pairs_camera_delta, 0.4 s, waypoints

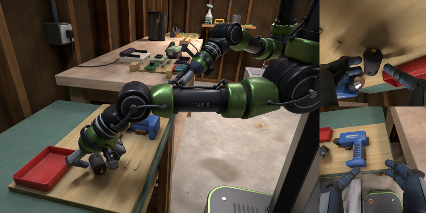R 57 -70 720, -64 61 47, 24 -41 88, 55, tips 0 -37 145, 12 36 147, -12 35 147. L -171 153 562, -26 68 69, -85 19 -50, 43, tips 0 30 130, 12 -29 131, -12 -29 131. Base. Camera 1183, 2 -90 -44

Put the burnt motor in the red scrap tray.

R: position x=+0 y=+0 z=+0 grip=-1 thumb thumb_x=+0 thumb_y=+0 thumb_z=-1 index index_x=+0 index_y=-1 index_z=+0 middle middle_x=+0 middle_y=+0 middle_z=+0 | L: position x=+0 y=+7 z=+4 rotation rx=-0.1 ry=-0.1 rz=+0.1 grip=-2 thumb thumb_x=+0 thumb_y=-2 thumb_z=+0 index index_x=+0 index_y=+2 index_z=+0 middle middle_x=+0 middle_y=+2 middle_z=+0 | base forward=+0 left=+0 turn_left=+0.0
